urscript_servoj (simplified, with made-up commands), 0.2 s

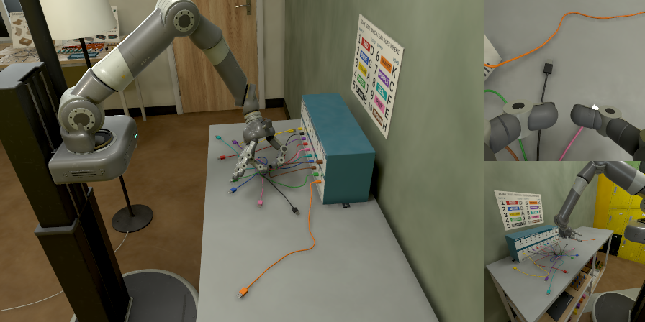R joints -16 49 13 103 131 -69 74, 612 71 129, 26 -63 -73, -91 -41 2, 12, tips 0 -19 158, 30 125 157, 0 16 160, -30 124 157. Torso joints 890. Base. Camera 510 -1015 893, 0 83 -55, 100 -4 -5
servoj([-0.2844, 0.8468, 0.2333, 1.8053, 2.2807, -1.2061, 1.2863])
rq_move(235)
set_thumb([0.000, -0.019, 0.158])
set_index([0.030, 0.125, 0.157])
set_middle([0.000, 0.016, 0.160])
set_ring([-0.030, 0.124, 0.157])
set_torso([0.890])
set_base([0.000, 0.000, 0.0000])

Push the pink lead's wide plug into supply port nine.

servoj([-0.2497, 0.8719, 0.2495, 1.7490, 2.4136, -1.2117, 1.2833])
set_index([0.030, 0.124, 0.157])
